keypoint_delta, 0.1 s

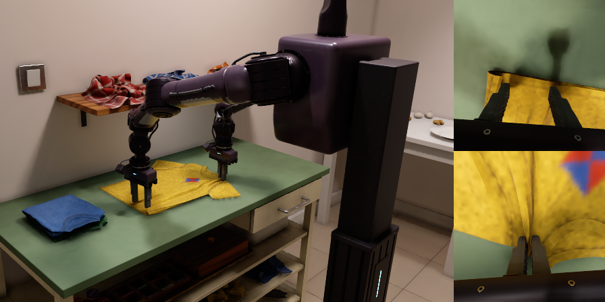R 10 698 1679, 0 100 0, -73 0 68, 6. L -260 681 1402, 1 100 0, -78 0 62, 52. Base. Camera 1492, 1 33 94, 100 -4 0

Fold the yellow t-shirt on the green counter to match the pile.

R501502500504500496497501502 L499500500497501489509500508 B500500500
